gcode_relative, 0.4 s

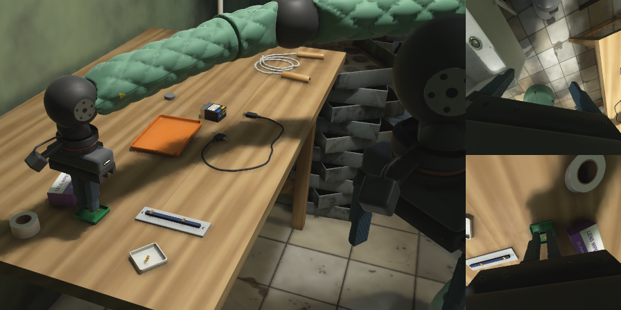R 1068 -419 792, 2 -1 -100, 56 -83 2, 14. L 890 130 1002, 0 0 -100, 0 -100 0, 110. Camera 1225 347 1356, -45 -72 -53, -85 52 1

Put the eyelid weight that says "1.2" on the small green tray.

T1 G91 G1 X-0.1 Y-0.3 Z-3.4 A0.0 B0.0 C0.0 S11.2
T2 G91 G1 X0.0 Y-0.4 Z0.0
